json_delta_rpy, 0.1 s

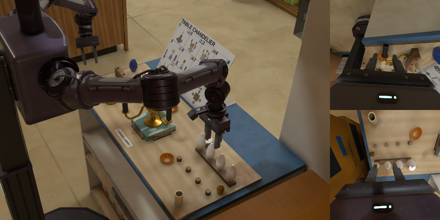R 505 -365 1009, 0 0 -100, -1 100 0, 43. L 401 496 886, -14 -57 -81, 97 -24 0, 43. Base. Camera -199 -1228 2022, 40 67 -62, 86 -50 1

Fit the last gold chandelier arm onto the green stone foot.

{}
